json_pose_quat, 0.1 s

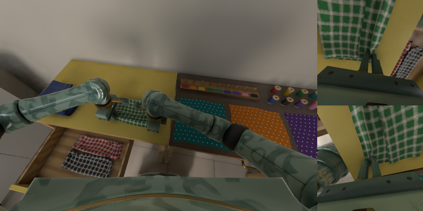R 371 11 773, 1 1 -100, 98 -22 1, 12. L 422 220 773, 0 0 -100, -98 21 0, 11. Base. Head 0 58. Camera 155 0 1306, 53 0 -85, 0 -100 0
{"right": {"position": [0.371, 0.011, 0.773], "rotation": [0.000, -0.780, -0.626, -0.006], "gripper": 0.012}, "left": {"position": [0.422, 0.220, 0.773], "rotation": [0.001, -0.630, 0.776, 0.000], "gripper": 0.011}, "base": [0.000, 0.000, 0.000], "head": [-0.001, 1.011]}

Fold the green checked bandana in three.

{"right": {"position": [0.374, 0.009, 0.769], "rotation": [-0.002, -0.779, -0.627, -0.002], "gripper": 0.009}, "left": {"position": [0.425, 0.220, 0.770], "rotation": [0.001, -0.631, 0.776, -0.001], "gripper": 0.008}}
